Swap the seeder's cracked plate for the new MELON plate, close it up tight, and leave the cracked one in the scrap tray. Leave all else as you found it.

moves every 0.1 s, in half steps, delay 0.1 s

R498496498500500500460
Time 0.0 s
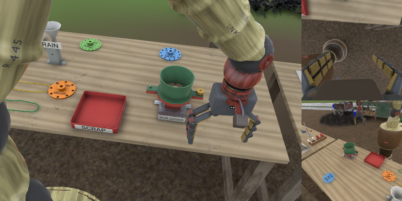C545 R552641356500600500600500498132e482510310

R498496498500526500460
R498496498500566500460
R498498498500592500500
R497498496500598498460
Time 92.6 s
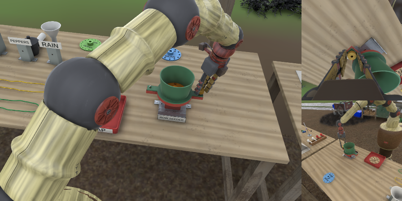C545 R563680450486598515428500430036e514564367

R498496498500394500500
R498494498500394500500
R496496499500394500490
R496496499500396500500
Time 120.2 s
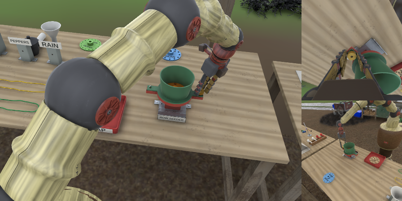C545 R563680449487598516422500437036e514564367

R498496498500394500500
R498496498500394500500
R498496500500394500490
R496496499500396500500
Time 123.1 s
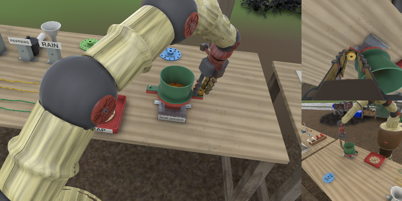C545 R562681449489598517416500445036e513562366

R498496500500394500500
R498496498500394500500
R496496499500396500500
R496496499500396500490
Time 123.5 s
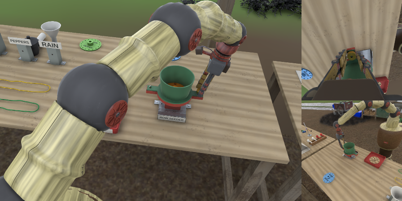C545 R563681450480598504479500402036e516572371

R498496500500394500500
R498496498500408500500
R497496496500482500500
R497496494500562500500
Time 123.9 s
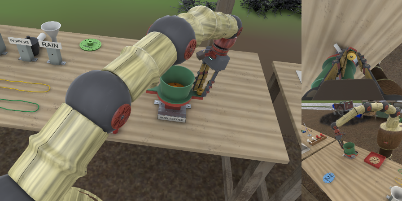C545 R563681450482598489551500414032e515581376

R499496492500600500500
R499496492500608500500
R497496494500610500500
R497496494500610500500
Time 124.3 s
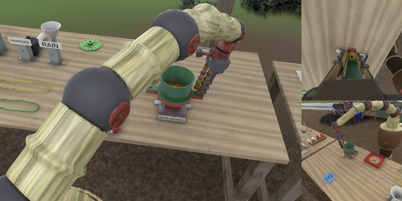C545 R563681450479598501496500400029e516575372

R495496495498610500500
R495494495498610500500
R495494497498610500500
R495494497498600500510
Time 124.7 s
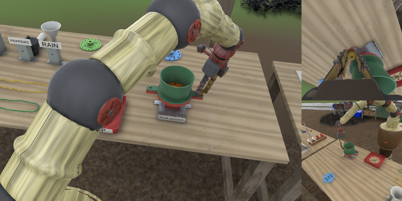C545 R562681449487598516425501434029e513563366

R497494496500560500506
R497494496500510502500
R500494498500456502500
R500494498500414500500
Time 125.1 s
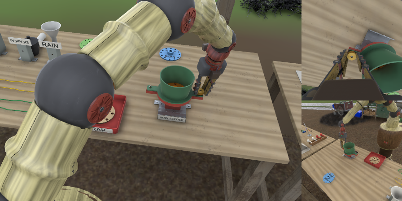C545 R562681449495598520404500473030e511559365

R500496498500396500500
R498498500498394500500
R498498500500396500500
R498496498500396500500
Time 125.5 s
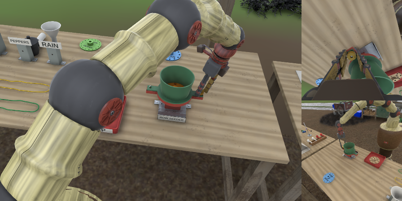C545 R563681449484598513436500423036e515567368

R498494498500394500500
R498496500500394500465
R496498499500394500500
R498498498500402500500
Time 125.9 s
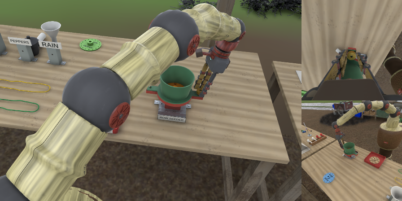C545 R563681450480598496518500402036e516578374

R498494498500442500500
R497496496500492500500
R499496494500546500500
R499496494500586500500
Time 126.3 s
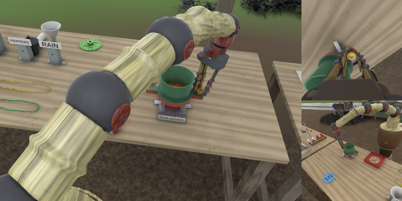C545 R563681450483598488558500418030e515582377

R499496494500604500500
R497496494500608500500
R497496494500608498500
R497494494500608498500
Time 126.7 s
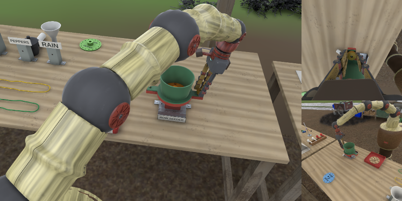C545 R563681450479598502492500400030e516575372

R499494496500608500500
R501494494500602500500
R501494492500568500500
hold
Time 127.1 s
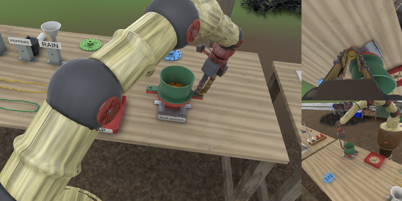C545 R562681450486598516427500432030e514564367

hold
hold
R499494494498546500500
R499494494498582500500
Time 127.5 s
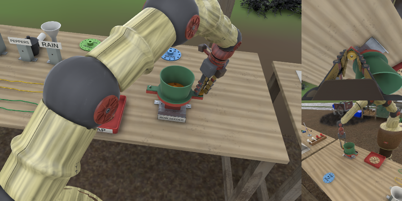C545 R562681450488598517420501441030e513562366

R497494496500564500500
hold
hold
hold
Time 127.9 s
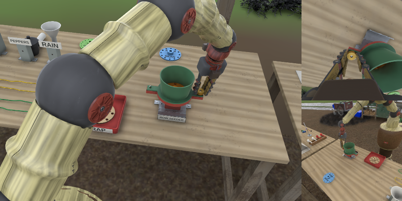C545 R562681450494598520403499476029e511559365

R499494496502502498510
R499494496502502498509
hold
R499494496500502500500
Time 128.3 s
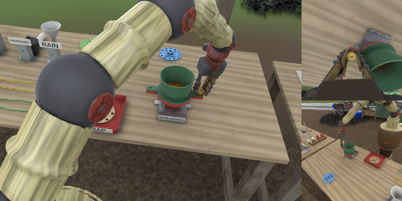C545 R562681450495598520403500476029e510558364

hold
R498498498
R498498498500480498500
R500496498500442500500
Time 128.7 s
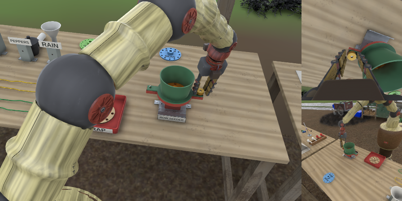C545 R562681449495598520403499477038e510559364

R500482498500436500500
R502462498500464500500
R508432497497484496500
R521408493491484493500
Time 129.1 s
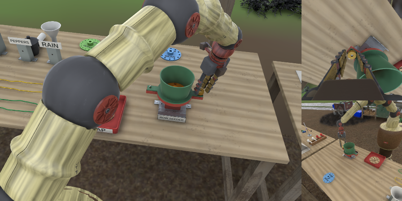C545 R563678449489598517416500445038e512560365

R531392493486480490540
R535394493484478488540
R533398493486480488540
R531408493488482490540
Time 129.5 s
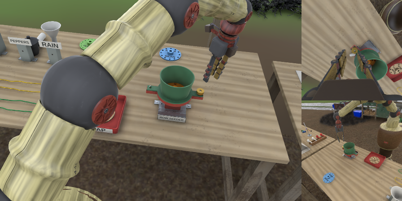C545 R569657448494599508425500434038e511555364

R523426493491484491540
R515450494493490495540
R506470497495494497540
R502486498498498498532
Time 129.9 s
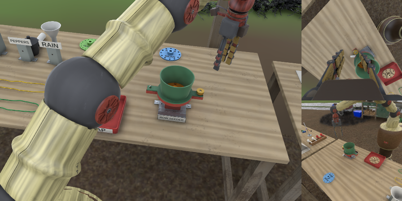C545 R574642447499600501433500426058e511554365

hold
hold
hold
hold
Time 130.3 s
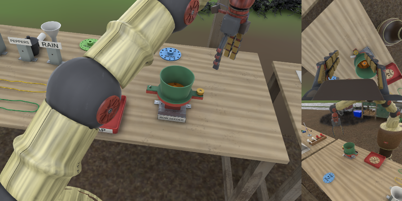C545 R575641447500600500434500425090e511555365

hold
hold
hold
hold
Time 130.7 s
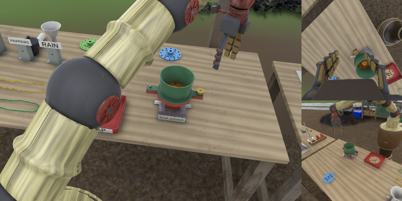C545 R575641447500600500434500425090e511555365

hold
hold
hold
hold
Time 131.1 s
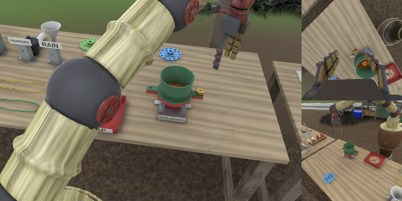C545 R575641447500600500434500425090e511555365

done
